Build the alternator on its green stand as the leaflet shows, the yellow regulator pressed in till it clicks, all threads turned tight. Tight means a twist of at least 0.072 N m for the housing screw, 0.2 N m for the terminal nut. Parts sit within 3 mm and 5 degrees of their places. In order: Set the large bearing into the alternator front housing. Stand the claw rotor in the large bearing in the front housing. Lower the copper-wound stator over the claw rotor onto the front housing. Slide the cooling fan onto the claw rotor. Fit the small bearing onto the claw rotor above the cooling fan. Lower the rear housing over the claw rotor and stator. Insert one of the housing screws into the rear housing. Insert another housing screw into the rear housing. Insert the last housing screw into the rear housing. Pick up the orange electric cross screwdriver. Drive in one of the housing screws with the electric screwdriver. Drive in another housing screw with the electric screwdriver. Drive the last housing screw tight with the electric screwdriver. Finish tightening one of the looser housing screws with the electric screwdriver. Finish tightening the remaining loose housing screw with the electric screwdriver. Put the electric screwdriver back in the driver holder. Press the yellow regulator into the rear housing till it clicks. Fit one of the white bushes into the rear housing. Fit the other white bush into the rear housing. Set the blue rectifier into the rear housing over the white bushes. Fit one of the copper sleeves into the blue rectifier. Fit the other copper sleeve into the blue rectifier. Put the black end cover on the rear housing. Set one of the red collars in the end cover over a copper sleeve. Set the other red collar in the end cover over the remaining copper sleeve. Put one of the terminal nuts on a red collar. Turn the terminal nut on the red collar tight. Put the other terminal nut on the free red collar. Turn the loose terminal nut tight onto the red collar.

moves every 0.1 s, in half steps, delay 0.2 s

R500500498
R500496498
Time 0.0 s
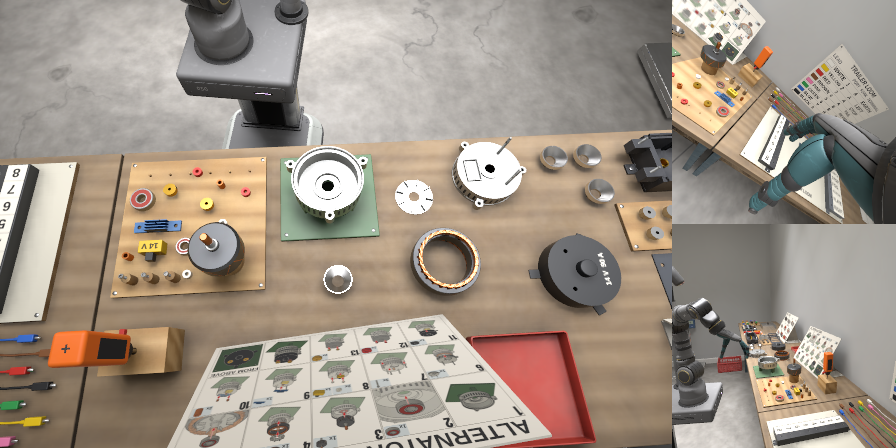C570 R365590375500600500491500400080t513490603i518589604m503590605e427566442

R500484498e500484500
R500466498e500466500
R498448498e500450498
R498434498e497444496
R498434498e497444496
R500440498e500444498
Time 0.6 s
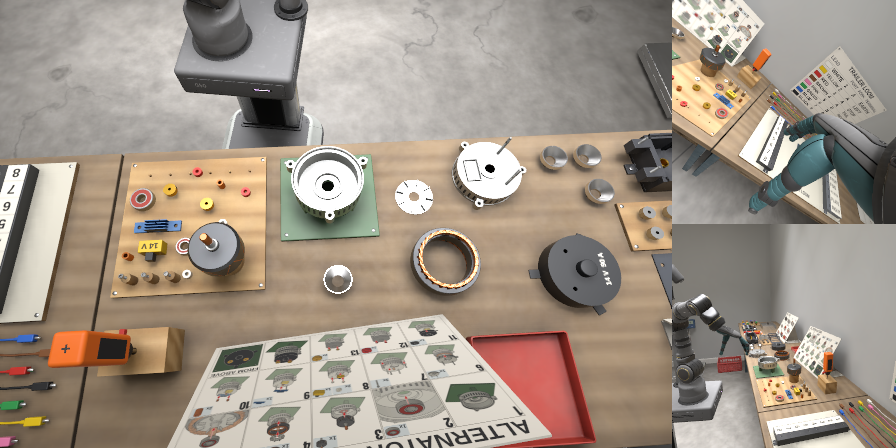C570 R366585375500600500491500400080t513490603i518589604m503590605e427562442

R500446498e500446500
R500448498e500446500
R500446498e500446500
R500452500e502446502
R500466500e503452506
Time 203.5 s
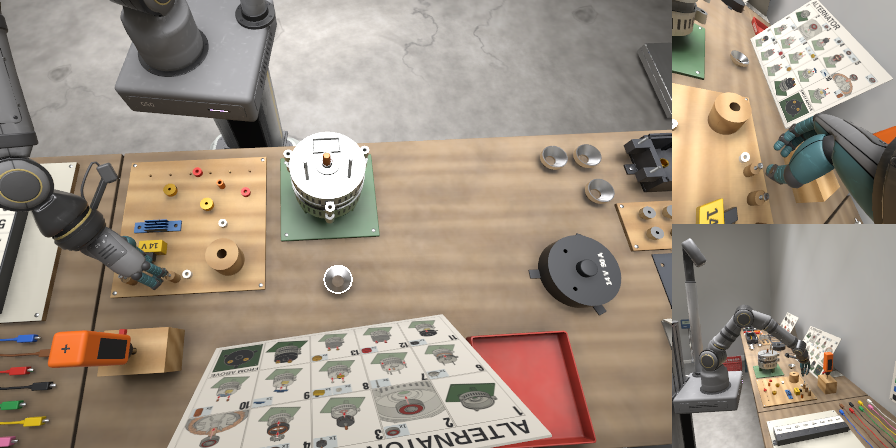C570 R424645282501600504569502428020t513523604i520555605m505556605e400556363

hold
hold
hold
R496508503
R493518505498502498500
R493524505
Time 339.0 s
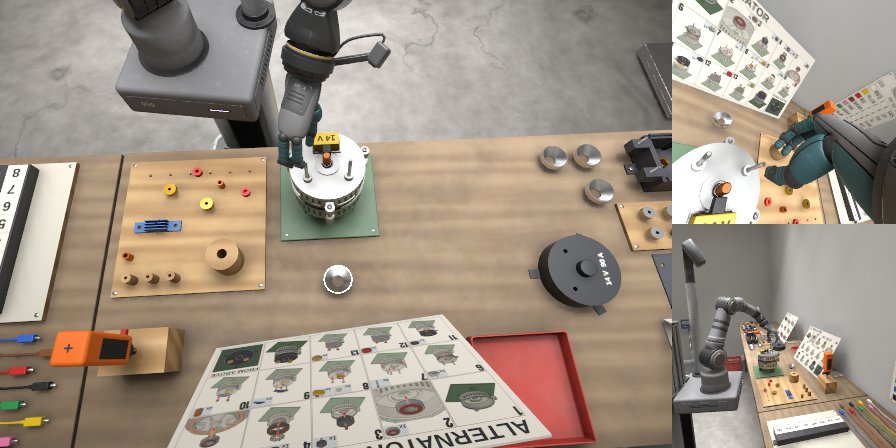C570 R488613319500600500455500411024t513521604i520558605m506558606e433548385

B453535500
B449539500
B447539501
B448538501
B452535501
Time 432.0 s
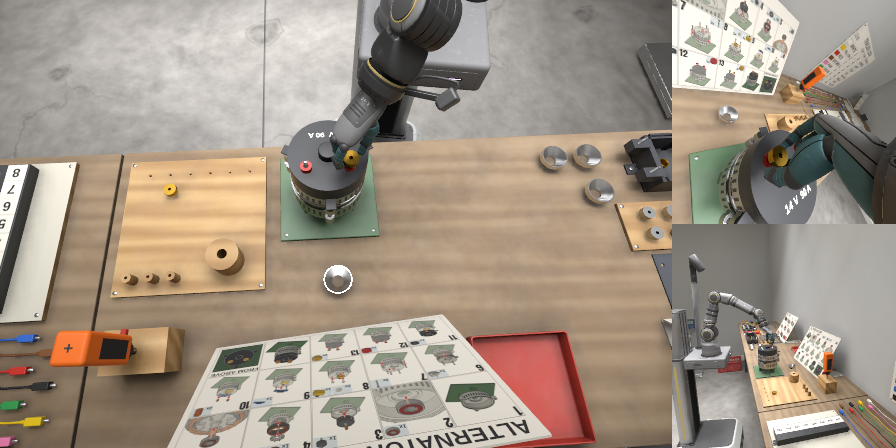C570 R506620321501600502427502432018t512519604i512562606m505537553e537544410

R496498499498412500500m500500505
R498500498500410500500m500500502
R497498496498408500500m500500502
R499498494498396500500m500500502
R499498496498384498500
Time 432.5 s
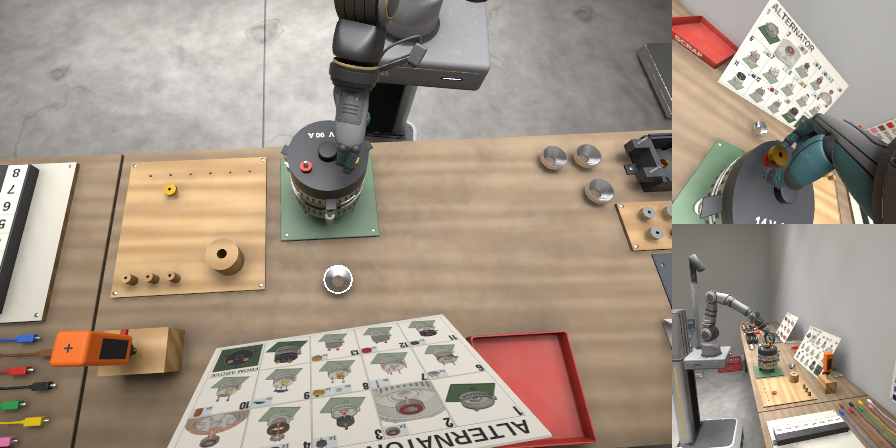C570 R506620321500600502485502401018t512518604i512562606m505537560e535543414

R501498496498372498500
R499498496498368498500t500501500i500497500m500500501
R500500498498378498500t500505500i500494500
R498502498500398500500i500494500
R498502500500448500500i500493500
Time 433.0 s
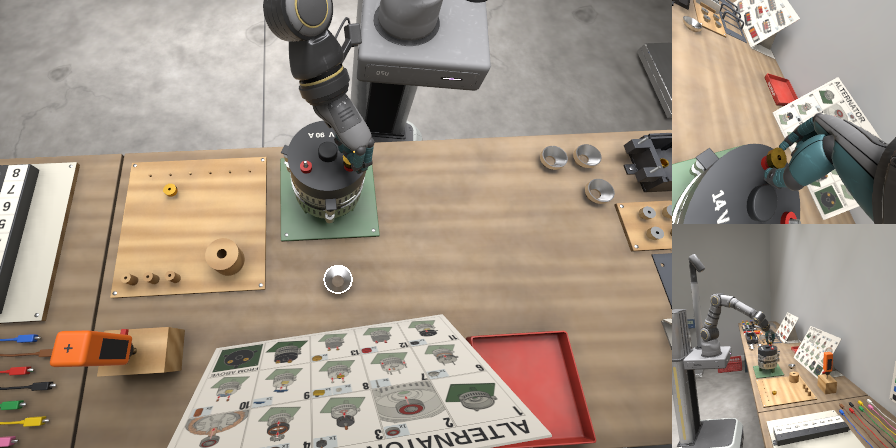C570 R506620320499600501557501418018t512518604i512561606m505537562e525547404

R500500500500506500500t500504500i500498499
R500500502500564500500t500502500i501494499
R500500502500602500500t501507498i502491497m500500498
R500500502502622500500t502511497i502487496m500500497
R501500504500632500500
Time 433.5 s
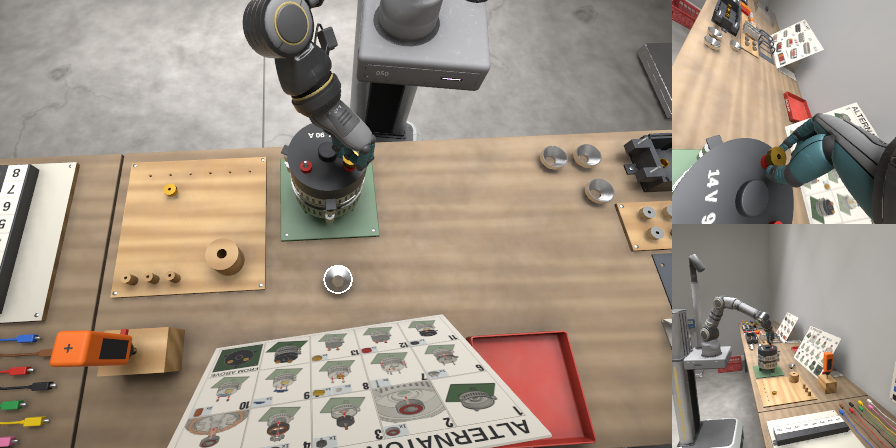C570 R506620320499600500579501438012t512522605i512557606m505536562e521551399

R501498504500624500500t503511497m500500497
R501498504500612500500m500500497
R500498502500600500500i502487497
R502498502500592500500
R504498501498590500500m500500497
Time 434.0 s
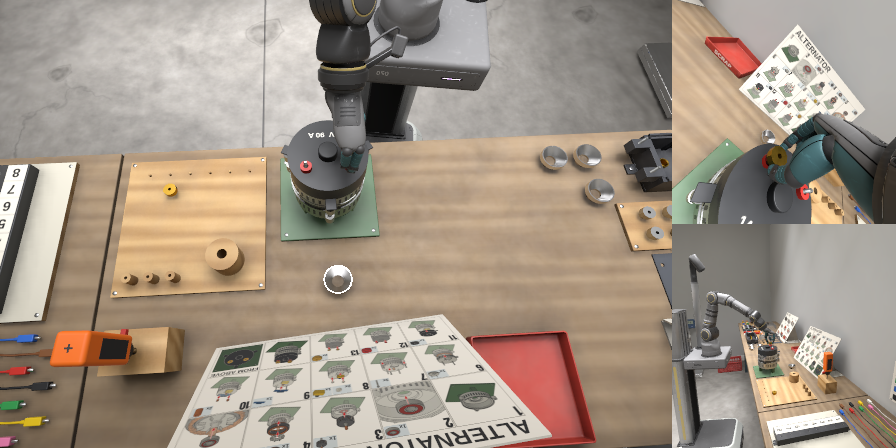C570 R506620321500600502496502400010t511524604i512556605m505537558e533544411

R504500499498588500500
R504500499500596502500
R502498498500608502500t503509498m500500498
R502498498500622502500
R502498498499630504500
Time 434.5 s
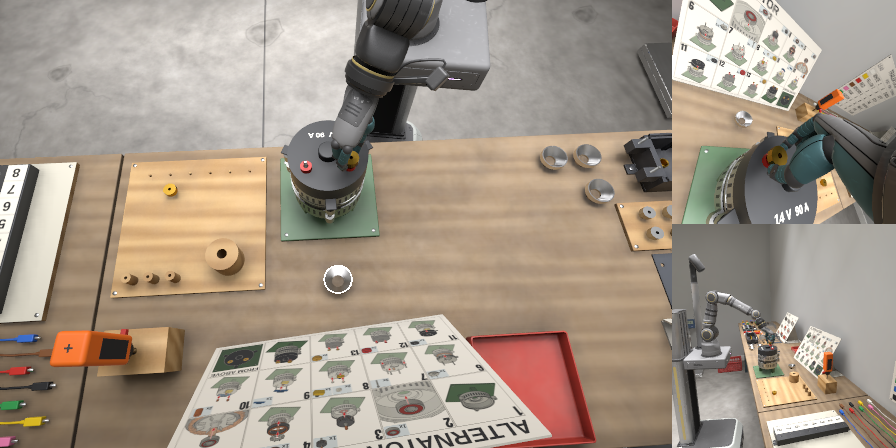C570 R506620321502600502436503423010t511524604i513557606m505537555e537543413

R502498498501634504500m500501499
R502498498500634502500
R502498498500624502500
R502500498500606502500i502488497
R502500498500558502500t502505499i501494499
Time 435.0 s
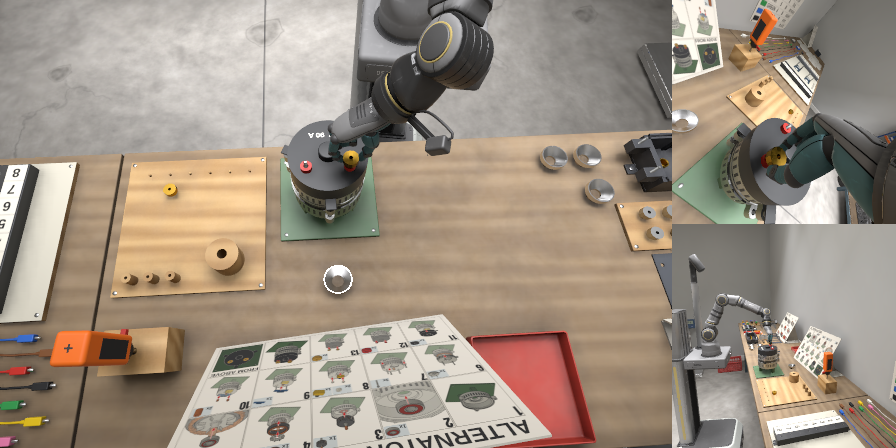C570 R506620321502600500400502506011t512523604i513556606m505538553e539548398

R502500498500500500500t500500499i500501500
R500498498500442500500t500499500
R500498498500402500500t500498500i500501500
R498498500500380500500t500497500i500501499
R500500502500370500500t500496500i500502499
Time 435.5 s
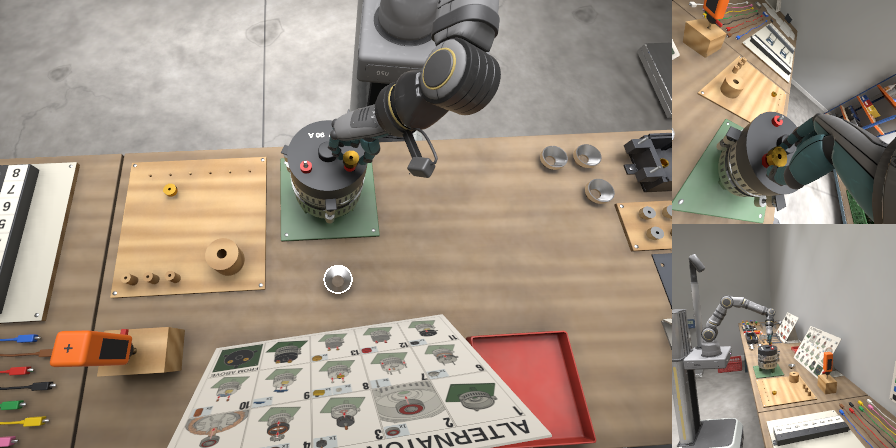C570 R506620320501600500402501522013t511522604i513558606m505538553e539552391

R500500502500370500500i500504500
R500500500500374500500i500504500
R498498500500382500500i500502500m500500501
R498498498500394500500t501499500m500499504
R496498499498404500500i500499500m500498506
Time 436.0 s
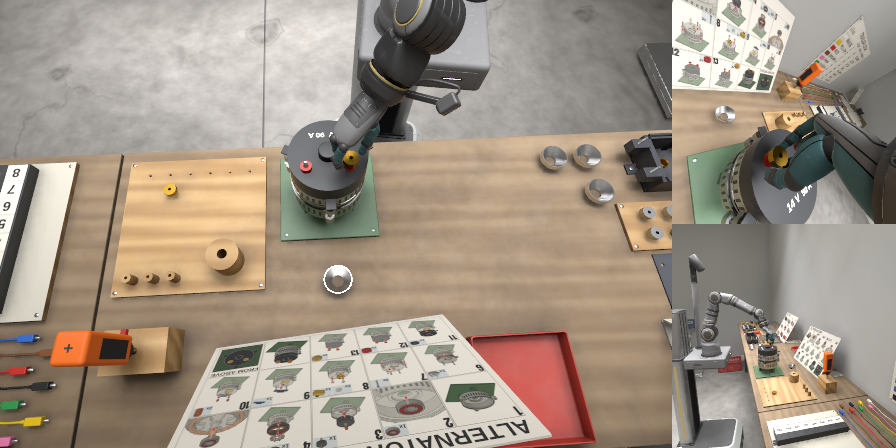C570 R506621321501600502423502436019t511518604i513562605m505538553e538544409

R495498497498412500500m500499506
R496498499498412500500m500500505
R497498496500412500500m500501504
R499498496498404498500
R499498496498392498500
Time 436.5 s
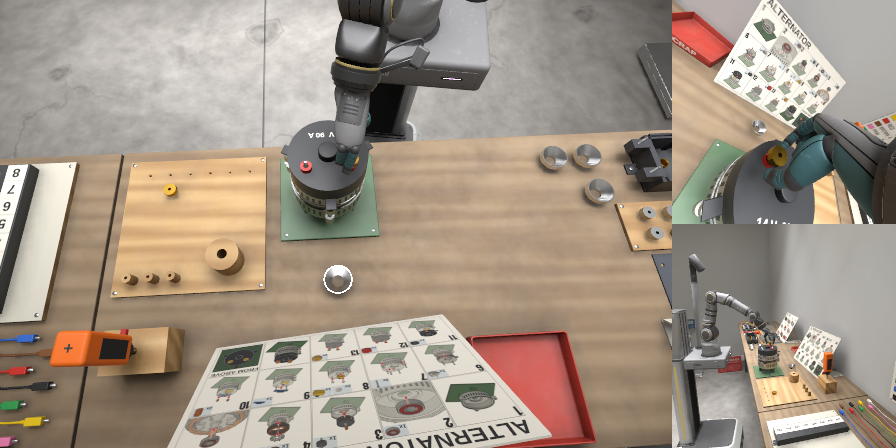C570 R506620321499600502481502402019t512517604i513561605m505536560e536543414

R499498496498378498500
R499498496498368500500
R499500496498372500500t500504500i500495500m500500501
R500500498500390500500
R500500500500416498500i500495500
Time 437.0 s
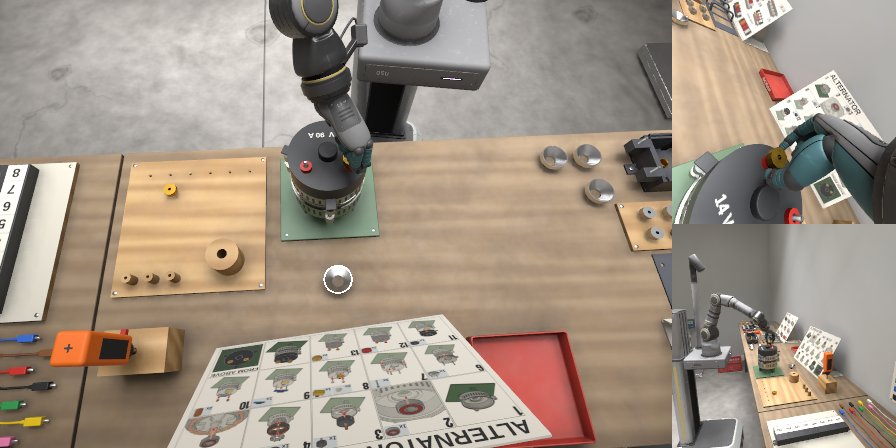C570 R506620320498600501559502419019t512517604i513561605m505537562e527547405

R500500502500450498500t500503500i500495500
Rt500503501i500499500
hold
R498500500t501501500i501495499
Rt501505498i501490498m500500498
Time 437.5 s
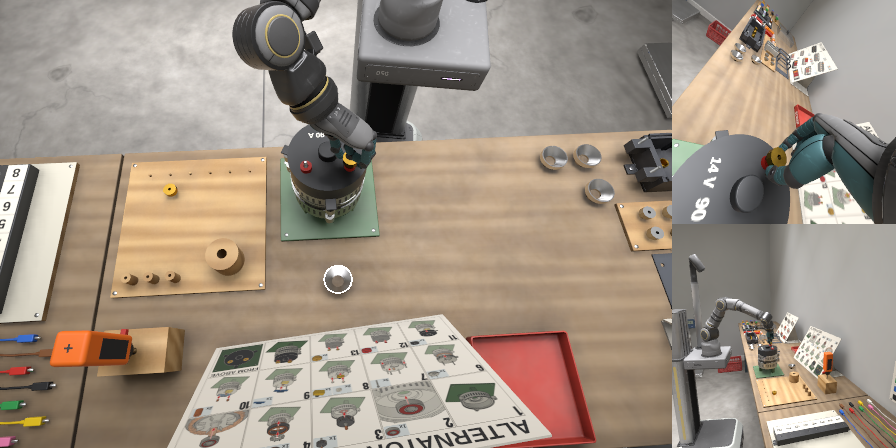C570 R506620320499600499589501455013t512522605i512557606m505537563e519553395

R500500498500510502500t501509497i502486496m500500497
R500500500502534502500t501510497i502486496
R498498500502564502500t501511497m500500497
R498500502502596500500m500500497
R498500502500618500500
R498500502500630500500m500500497
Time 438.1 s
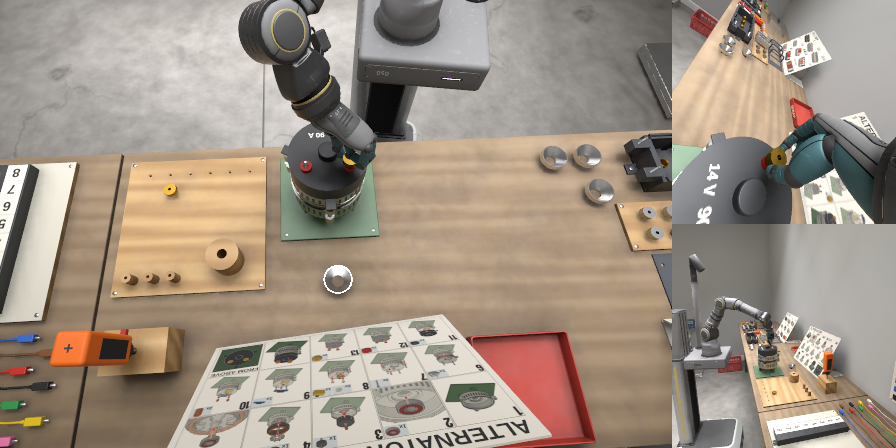C570 R506620320498600501581502442011t512523604i513555605m506537560e521551398

R498500502500628502500
R498500502500614502500
R500500502500600502500m500500498
R500500502498592500500
R500500502498588500500
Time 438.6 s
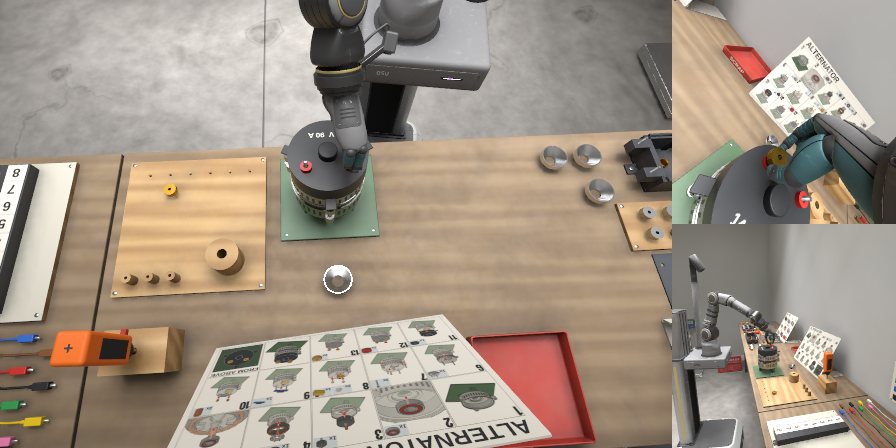C570 R506620320499600502508502400010t512523604i513556605m506537556e533544411

R500500502500586500500t502509498m500501498
R502500502500590502500
R500500500502604502500
R500500500501620504500
R500498500501630504500
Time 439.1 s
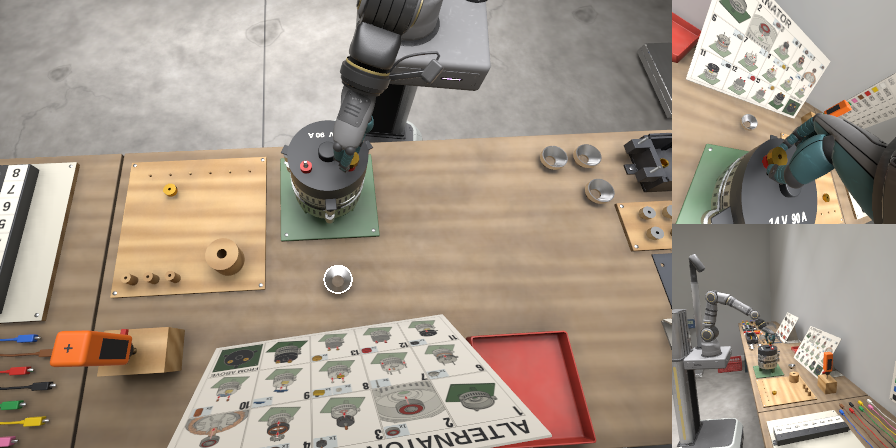C570 R506621321501600502447502415011t512524604i513556605m506538553e537543413

R500498500501634504500
R500498500501634504500e502540402
R502500500502630502500
R502500500502612502500
R502500500502580502500t501507498i501491498
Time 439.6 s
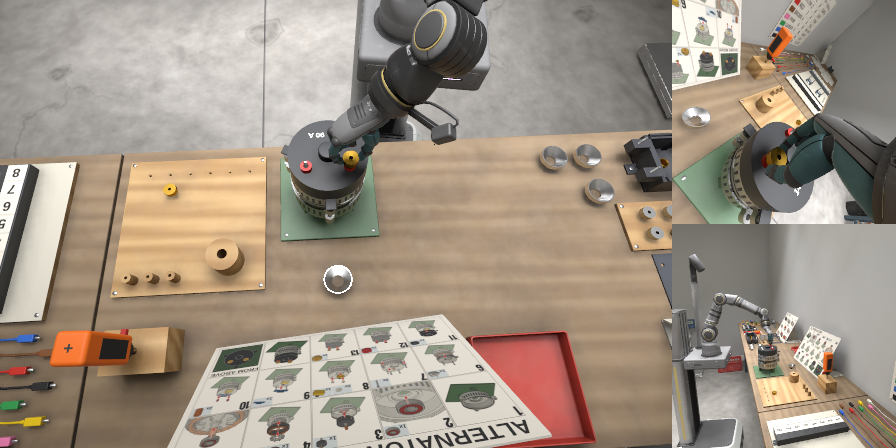C570 R506620321502600500401502489011t513523604i513556605m506538553e539547400

R502500500500522502500t500502500i500498500
R502500500500466500500t500499500i500501500
R500500500500416498500t500498500i500501500
R498500500502386498500t500498500i500501500
R498498500500372500500t500497500i500502500
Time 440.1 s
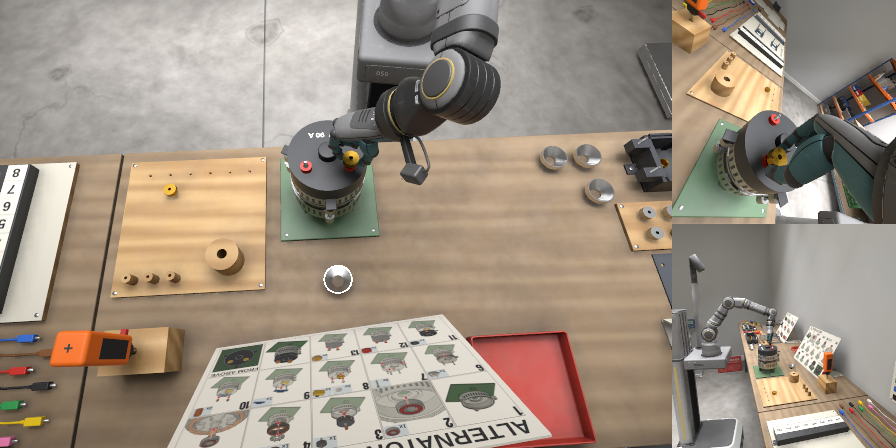C570 R506620320501600500407501538012t512523604i513557606m506538553e539553389

R498498502500368500500t500497500i500503500
R500498502500370500500m500500501
R500500502500374498500m500499505
R498500500500388498500t500499500m500498506
R496498499498400500500m500499506
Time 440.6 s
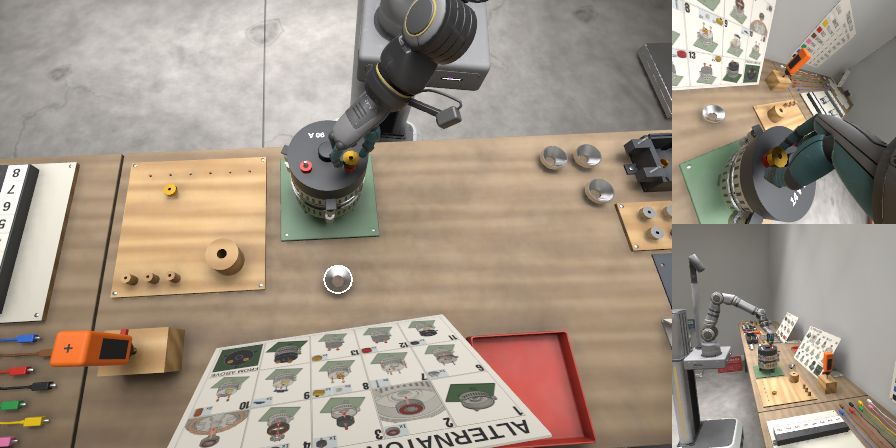C570 R506621321501600502414502449018t512519604i512561606m506538553e538544408

R495498497498410500500i500499499m500500504
R495498497498412500500m500500503
R497498496500412500500
R497498496498408500500m500500502
R499498496498396498500
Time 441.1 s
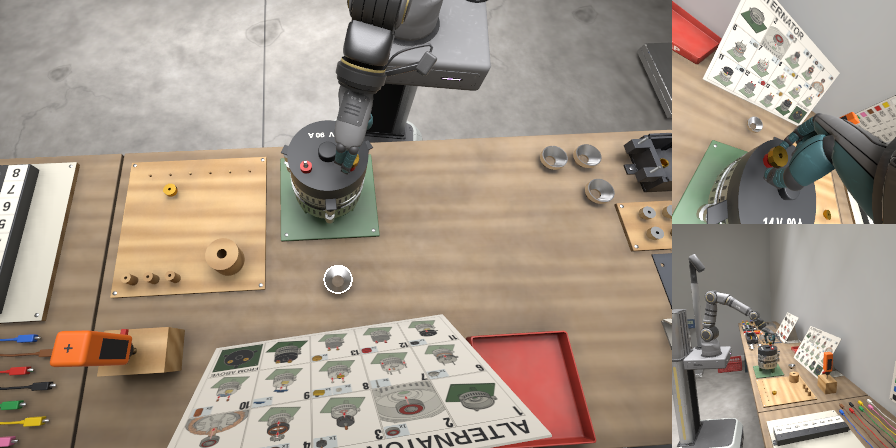C570 R506621321500600503470502405018t512518604i513561605m506537560e536543414

R499498496498382498500
R501498496500370498500
R499500496498368498500t500502500i500498500
R500500498500384498500t500504500i500496500
R498502500500410498500
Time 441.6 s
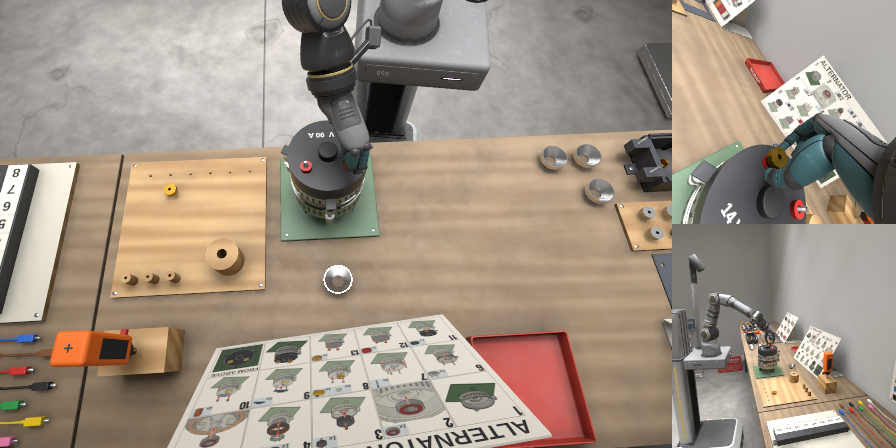C570 R506620321498600502545502411018t512518604i513561605m506536562e528546406

R500500502500466500500t500504500i500496500
R500500502500522500500t500504500i500496500
R500498502500578500500i500501500
R500500502500610500500t501503499i501497499
R500500502500626502500t502507498i501493498m500500498
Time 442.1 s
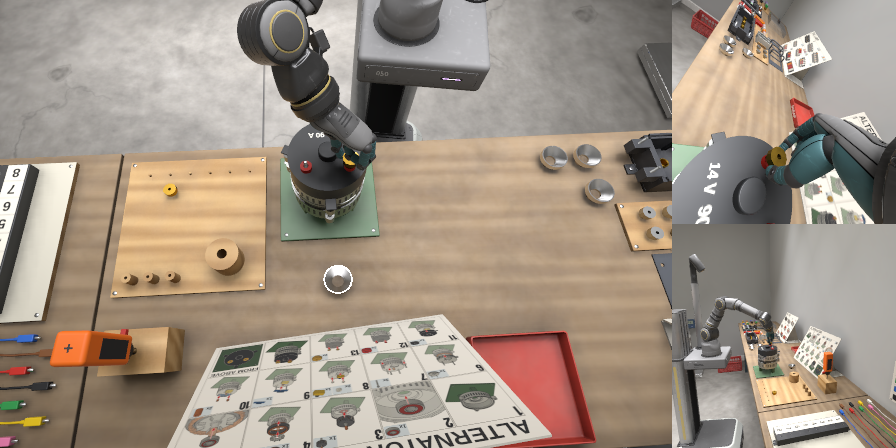C570 R506620320499600500583501444012t512522604i512558605m506536562e520552398

R500500502500630502500t502510497i501488497m500500497
R500500502500618502500
R498498500498606500500m500500497
R500498500498594500500m500500497
R500498500500588500500
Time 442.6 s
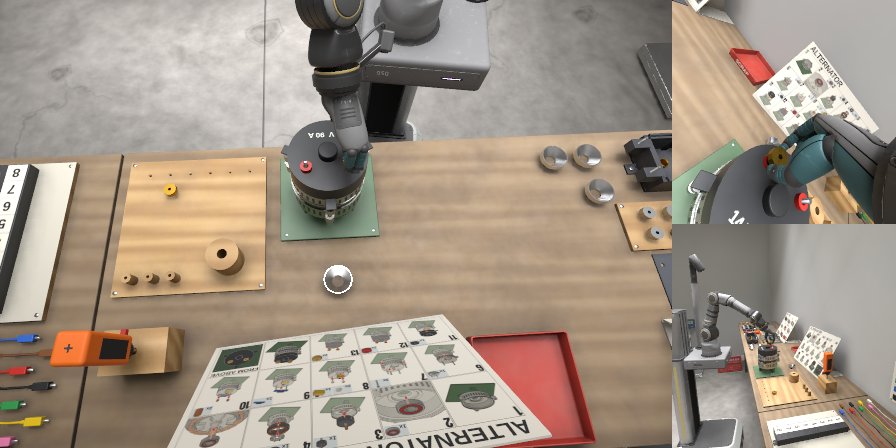C570 R506621321499600502513503401010t512524604i512557605m506537560e532544410

R500500500500586500500i502489497m500500497
R500500500500588502500
R500500500500600502500
R500498500501616504500m500500498
R498498498501628504500
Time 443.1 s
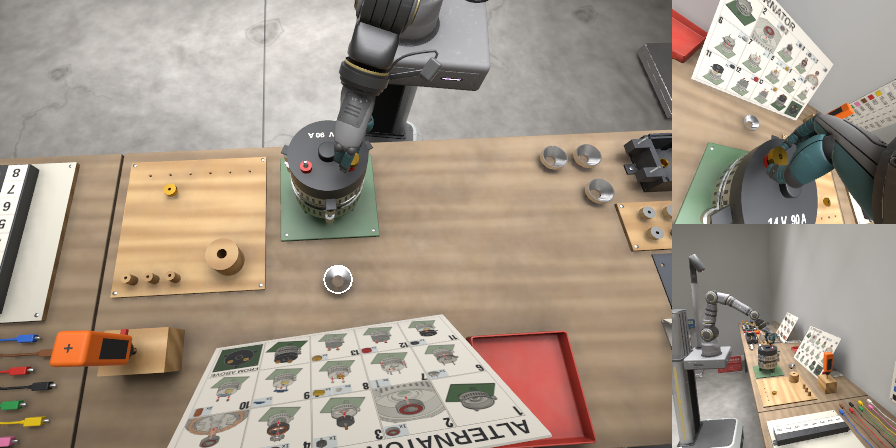C570 R506621321501600502450502413010t512524604i513557605m506537556e537543413

R498498498501634504500
R500498498501634504500t502508498m500501499
R500498500500632502500
R500498500500618502500
R500498500502594502500t502507498i501492498
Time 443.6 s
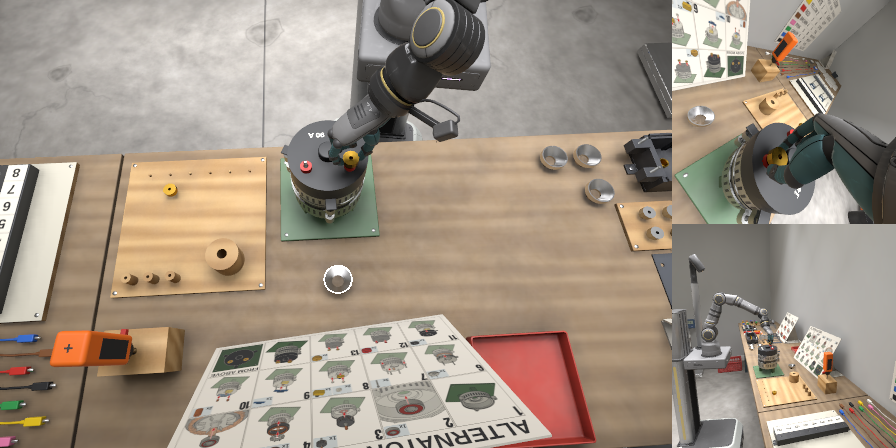C570 R506621320502600501403502474010t512524604i513557605m506537554e539547401

R500498500502540502500t500503499i500497499
R500498500502484500500t500499500i500501500
R500498502500428500500t500499500i500501500
R498498502500394498500t500498500i500502500
R498500502500374498500t500498500
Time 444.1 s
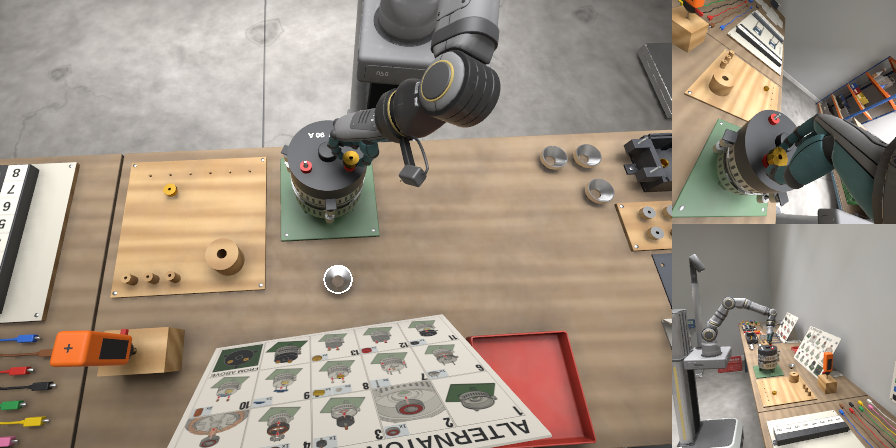C570 R506621320501600501407501537012t512523604i513558605m506538553e540553388

R498500500500368498500
R498500500500368500500
R500500500500372500500t500497500m500499504
R500498500500382500500i500501500m500500505
R498498500498396500500
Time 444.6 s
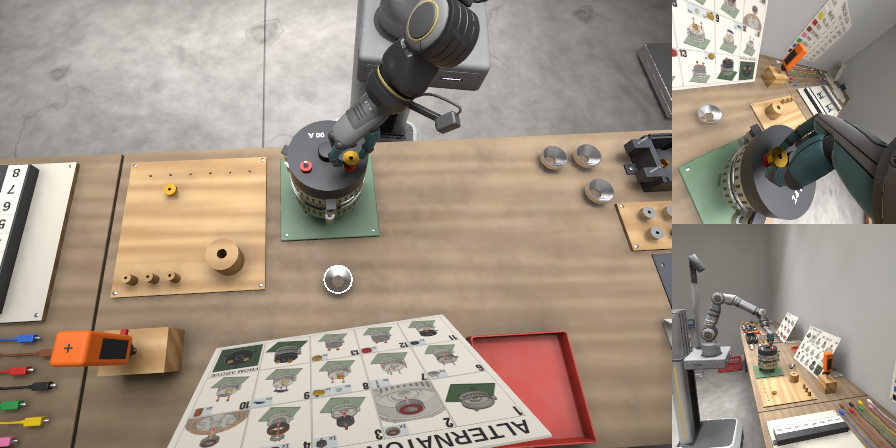C570 R506621321501600502411502454015t512521604i513560605m506538553e538545406

R496498499498408500500m500500503
R496498499498412500500
R496498499500412500500
R497498496500410498500m500499502
R499498496500400498500
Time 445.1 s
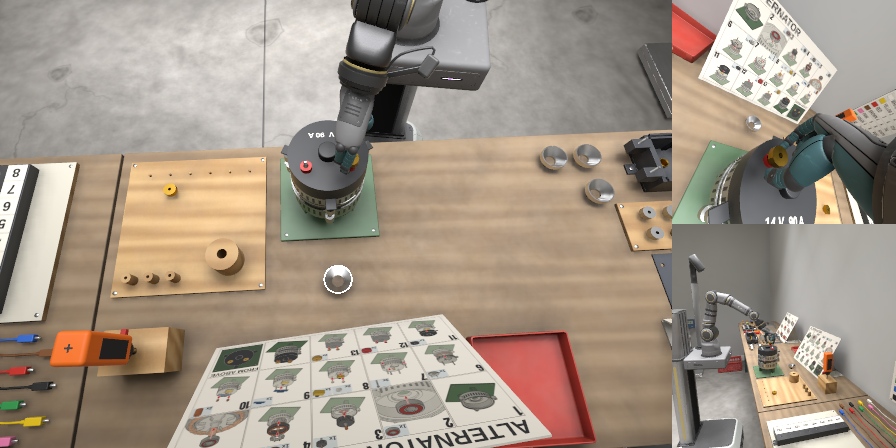C570 R506621321500600502461502408018t512518604i513561605m506537558e536543414

R501500496498386498500
R501498496498374498500t501500501
R499498496498368498500i500501501m499501502
R497500496498378498500t501504501i500497501e430544435
R498502498500396498500t500505500i500496500
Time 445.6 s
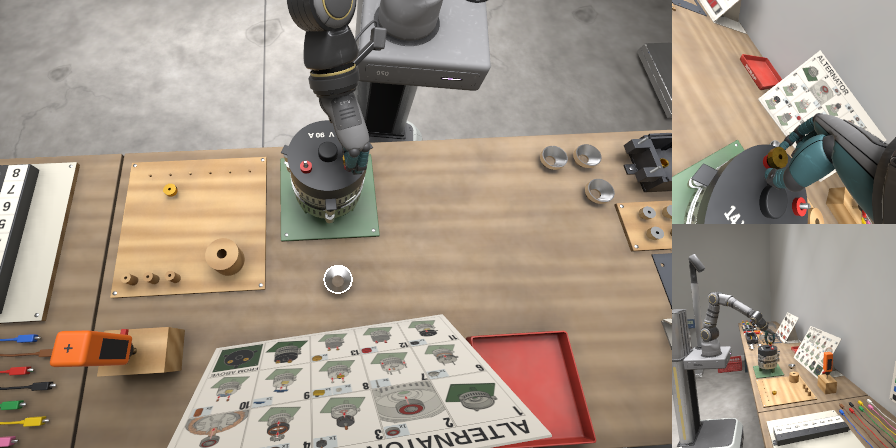C570 R506621321498600502539502408018t512518604i513561605m506536560e529546407

R498500500500430498500t500505500i500494500m500500501
Rt500505500i500494500
R500500502500488500500t500505500i500499500
R500500502t500503499i501496499
Rt500507498i501492498m500500498
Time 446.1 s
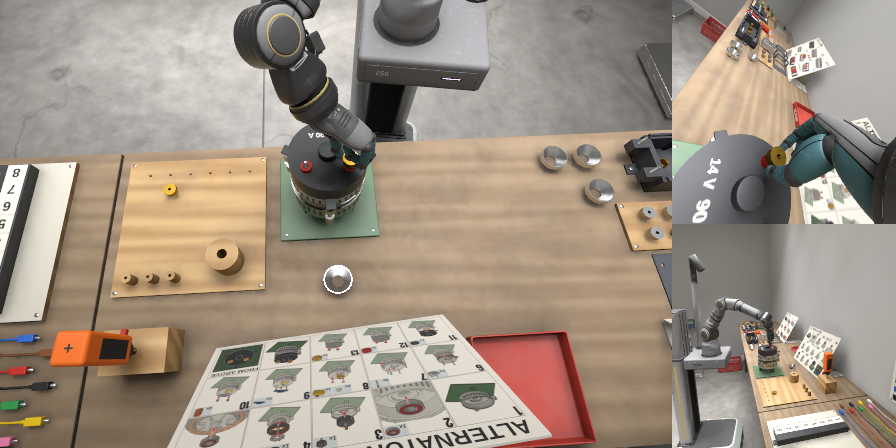C570 R506620320499600500588501452013t513522605i513558606m505537562e518553396

Rt501509497i502488497m500500497
R500500500500518500500t501506498i501492498
R500498500500542500500t501504499i500495499m500500497
R500498500500576500500i500495499m500500497
R500498502500604500500
R500500502500622500500t502506499i501494499m500500497
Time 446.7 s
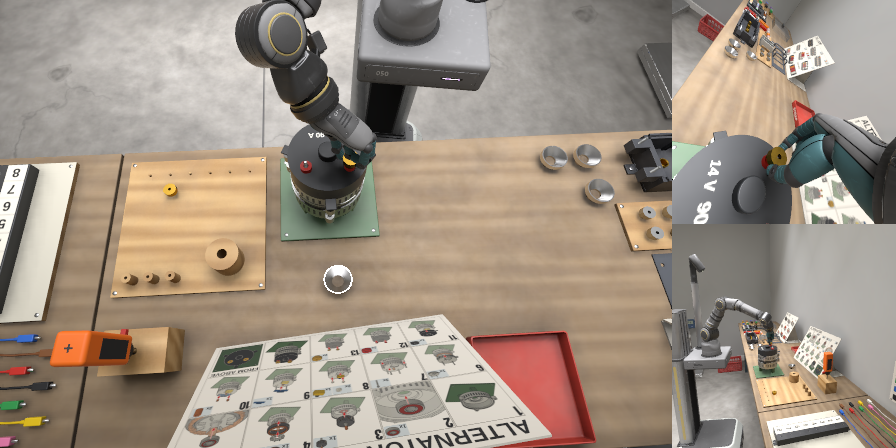C570 R506621320499600500585501447011t512523604i513557605m505537560e519552397

R501500504500630502500t503508498i501493498
R500500502500624500500t503509498i501491498m500500497
R500500502500610500500i501490497
R502500502500598500500t503510498i501488497
R502500500500590502500i502488497m500501498
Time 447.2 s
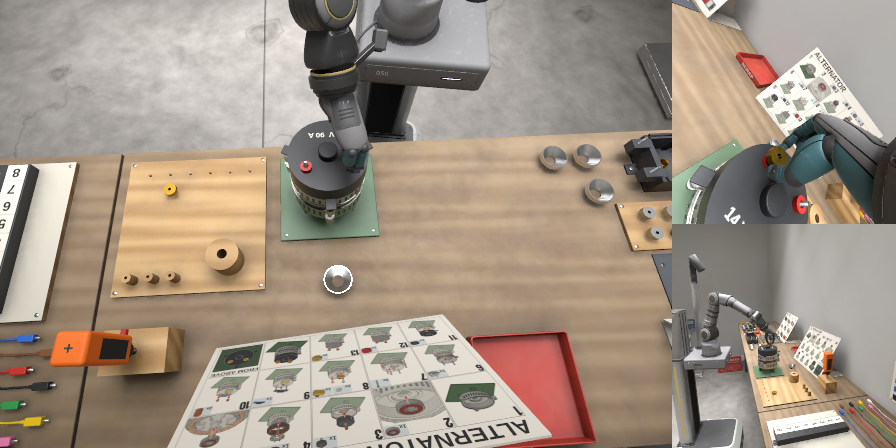C570 R506621320499600502527502404011t511524604i513557605m505537556e531544410

R504498499500588502500
R504500499498586502500
R504500499498594502500
R502500498498608502500
R502498498500620502500
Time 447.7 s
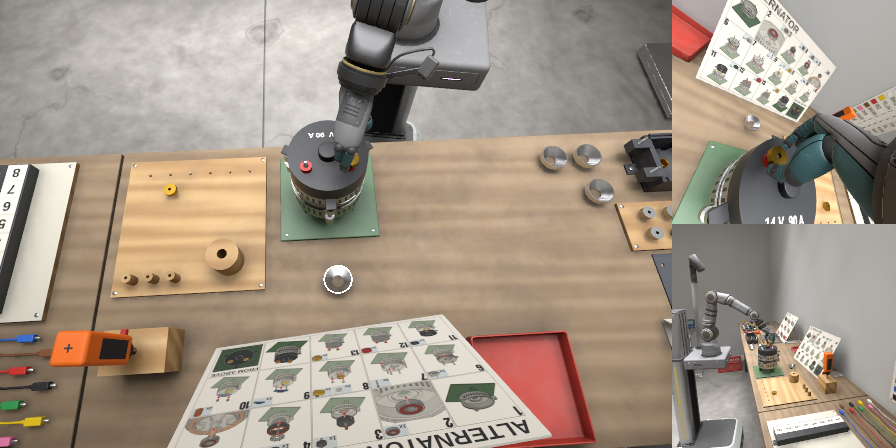C570 R506621321500600503459503409010t512525604i513557605m505538553e537543413

R501498496500628502500
R501498496500632502500
R501500496500634502500
R502500498500626502500
R502500498500608502500t504510497i501489497
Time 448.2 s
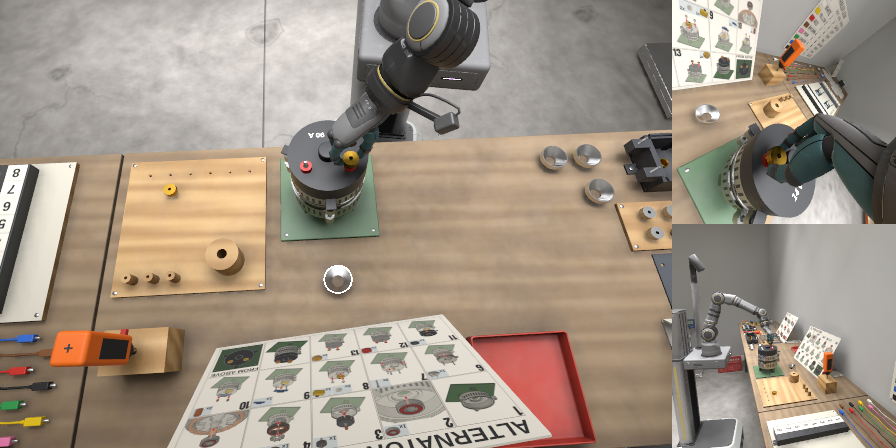C570 R506621321502600501403502475010t512524604i513557605m505538553e538546402

Rt502505499i500494499
R500500498500506502500t500501500i501500500
R498500498500448500500t500499500i501501500
R498498500500404500500t500498500i501501500
R498498500502382500500t500498500i500501500
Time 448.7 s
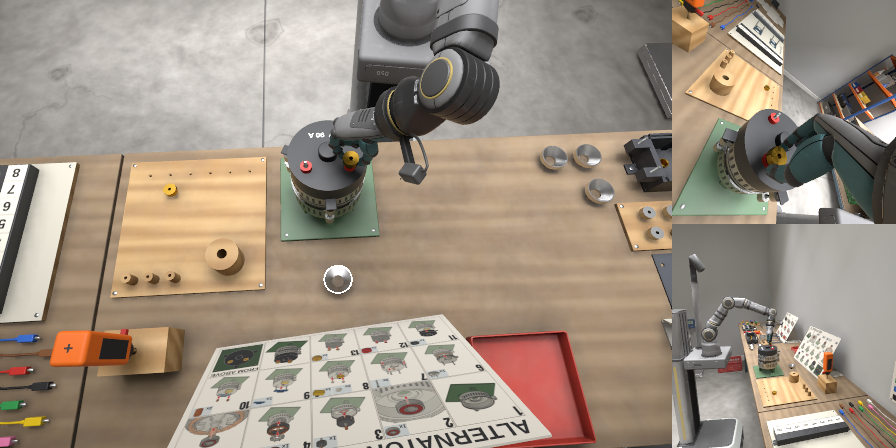C570 R506621321501600500408501538011t511523605i512557606m505538553e539553389

R500498502500372500500t500497500i500503500
R498500500500370500500t500496500i500504500
R500500500500372500500t500496500i500503500m500500501
R500500500500380500500t501497500i500501500m500499505
R498498500500394500500t501499500i500499500m500500505
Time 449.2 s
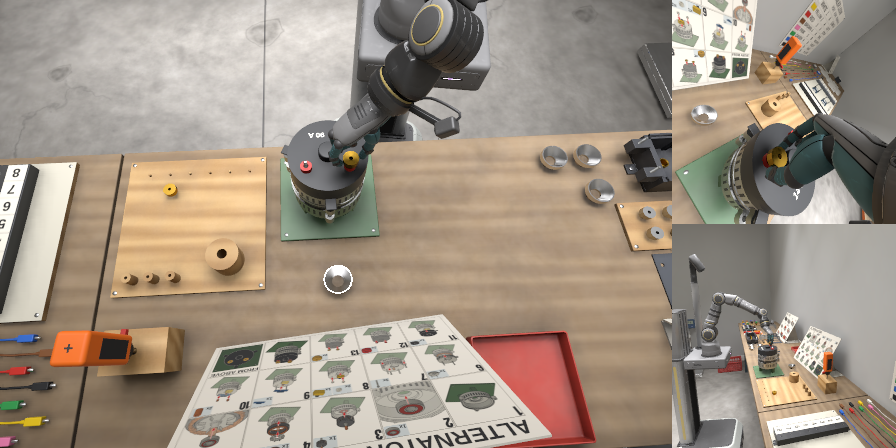C570 R506621321501600502408502461017t511520605i513561606m505538553e538545405

R496498499498404500500m500500505
R495498497498412500500m500500505
R495498497498412500500
R497498496500412500500m500499503
R499498496500406498500m500500502
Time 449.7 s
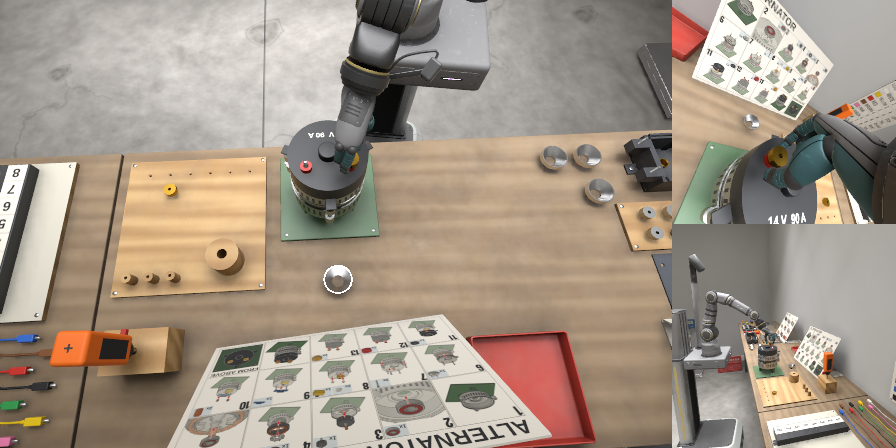C570 R506621321500600502462502408019t512518605i513561606m505537559e537543414

R501500496500392498500
R499498496498378498500
R499498496498368498500
R498498498498372498500t501504500i500495500
R500500498498388498500t501505500i500494500
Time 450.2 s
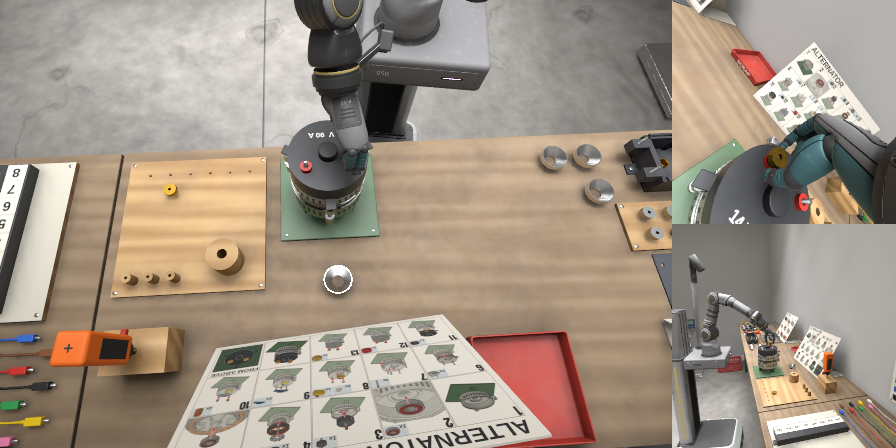C570 R506621321499600502531503405019t512518605i513561606m505537562e530545408

R498502500500420498500t500505500i499494500
R500502500500478500500t500505500i500493500
R500500502500534500500t500501500i500496499
R500500502500584502500t500505499i501492498m500500499
R500500502500614500500t501510497i502488496m500500497
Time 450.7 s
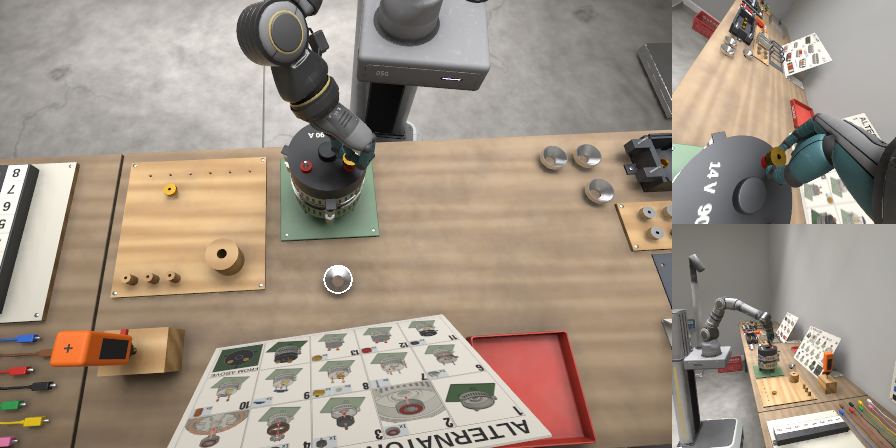C570 R506621320499600500585501448012t513522605i512557606m505537562e519553396

R498500502500628500500t502512496i502487496
R498500502500630500500t502511497m500500497
R498498502500618500500m500500497
R498498502500604500500
R500498502500592500500m500500497
